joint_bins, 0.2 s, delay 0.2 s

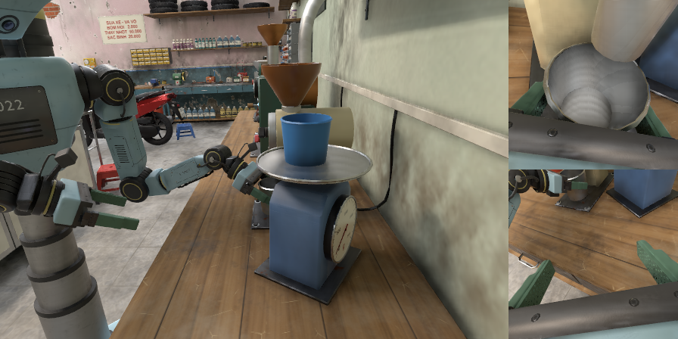R joints 108 11 -133 120 -30 -23 -50, 340 117 159, 15 86 -50, 99 -17 0, 110. L joints -11 3 41 122 -161 55 -9, 371 525 64, 78 39 -49, 45 -89 0, 90. Torso joints 307. Camera 933 -47 442, -71 62 -35, 67 74 -4

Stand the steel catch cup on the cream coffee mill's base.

128 128 128 128 128 128 128 255 127 128 128 125 129 125 127 140 128
